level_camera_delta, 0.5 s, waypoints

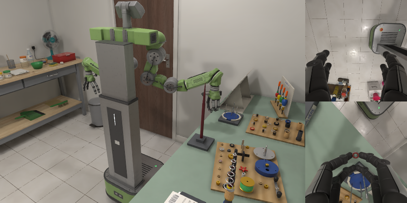R 400 711 1408, 0 100 0, -22 0 98, 12, tips 18 -15 146, 18 14 146, -18 4 146, -18 -7 146. L -562 719 1859, 0 100 0, 82 0 -57, 126, tips 18 74 147, 18 -74 147, -18 -74 147, -18 74 147. Base. Camera 820, -1 41 91, 100 3 0

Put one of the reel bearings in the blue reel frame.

R528474507500505500488t500506498i500491496m500491496r500509497 L499500499500500500500 B500500500
